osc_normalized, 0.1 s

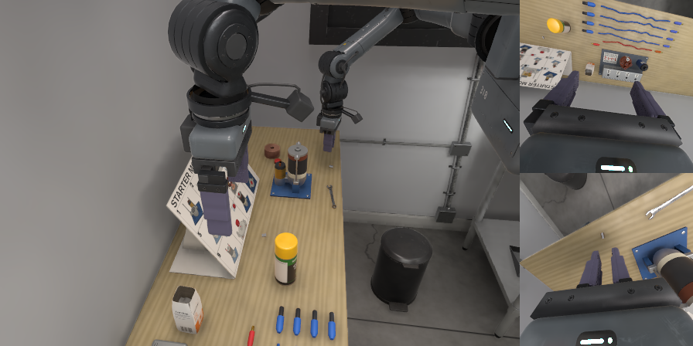R 373 -422 94, 0 0 -100, 25 97 0, 22. L 518 322 479, 0 0 -100, 0 100 0, 94. Base. Camera 408 676 797, 15 -78 -60, -99 -17 -3

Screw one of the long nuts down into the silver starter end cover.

[-0.010, -0.008, -0.099, 0.000, 0.004, -0.006, 0.54, 0.000, 0.000, 0.000, 0.000, 0.000, 0.000, -1.00, 0.000, 0.000, 0.000]
